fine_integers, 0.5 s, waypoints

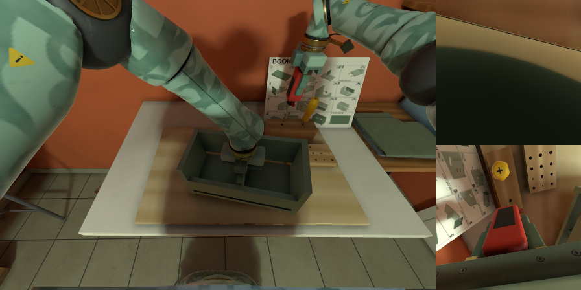R 656 -264 257, 1 -1 -100, -100 1 -1, 42. L 416 -79 100, 1 -12 -99, -25 -96 11, 15. Base. Head 0 50. Camera 149 0 558, 64 0 -77, 0 -100 0
65552,-26428,25681,22050,-22362,149,4181,41560,-7911,9968,29988,-3783,450,1455,0,0,0,26,8722

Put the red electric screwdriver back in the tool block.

65443,-26394,25814,22053,-22363,159,3188,40939,-7064,6919,31025,-4295,68,0,7,-6,-1,26,8722
